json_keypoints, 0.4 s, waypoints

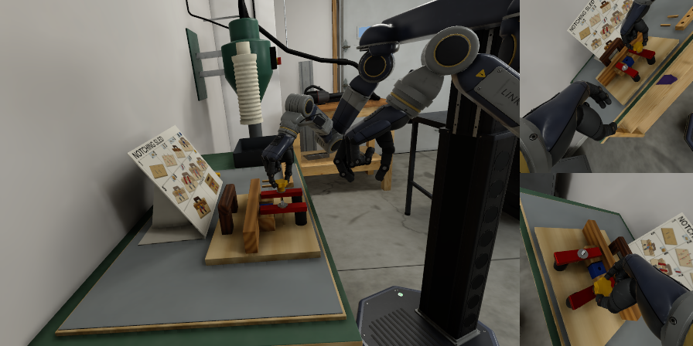R 485 -148 120, 0 1 -100, 96 29 0, 20, tips 16 22 124, 15 70 126, 7 44 65, -9 40 58, -21 40 53. L 423 139 215, 0 0 -100, -77 64 0, 38, tips 15 -20 124, 24 -73 125, 7 -73 125, -10 -40 66, -21 -39 60. Base. Camera 775 544 417, -30 -90 -33, -93 35 -11
{"right": {"points": [485.1, -149.1, 239.5, 466.1, -153.7, 119.5, 504.3, -142.2, 119.6], "thumb": [15.6, 22.2, 123.9], "index": [15.3, 70.4, 125.6], "middle": [6.8, 43.7, 65.0], "ring": [-9.4, 40.0, 58.1], "little": [-21.3, 40.4, 52.5]}, "left": {"points": [422.8, 138.7, 335.3, 400.9, 157.5, 215.2, 445.4, 120.1, 215.3], "thumb": [15.0, -20.0, 124.1], "index": [24.0, -73.2, 125.4], "middle": [6.7, -73.1, 125.4], "ring": [-9.9, -40.0, 66.0], "little": [-21.4, -39.4, 59.7]}, "base": [0.0, 0.0, 0.000]}

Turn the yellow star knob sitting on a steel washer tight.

{"right": {"points": [484.7, -149.4, 240.1, 465.1, -141.6, 120.0, 505.3, -155.6, 120.1], "thumb": [15.9, 19.8, 124.1], "index": [15.4, 72.8, 125.7], "middle": [6.8, 43.7, 66.0], "ring": [-9.4, 40.0, 59.1], "little": [-21.3, 39.4, 52.5]}, "left": {"points": [422.7, 138.8, 335.3, 400.7, 157.8, 215.3, 445.6, 120.1, 215.4], "thumb": [15.1, -20.1, 124.1], "index": [23.9, -73.2, 125.3], "ring": [-9.9, -40.3, 65.8], "little": [-20.8, -39.2, 59.0]}}
